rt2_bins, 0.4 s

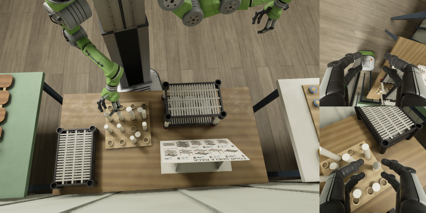R 341 -208 166, 45 -38 -81, -65 -76 0, 40, tips 19 -28 147, 18 28 147, -18 28 147, -18 -28 146. L 140 735 336, 1 -18 -98, 100 3 0, 51, tips 18 34 147, 18 -34 147, -18 -34 147, -18 33 147. Base. Camera 764 -48 1266, -32 11 -94, 27 96 2

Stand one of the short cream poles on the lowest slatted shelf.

0 120 122 124 126 125 135 174 128 128 128 128 128 128 128 128 128 128 128 128 117 130 130 128 127 128 151 128 128 128 128 128 128 128 128 128 128 128 128 128 128 128
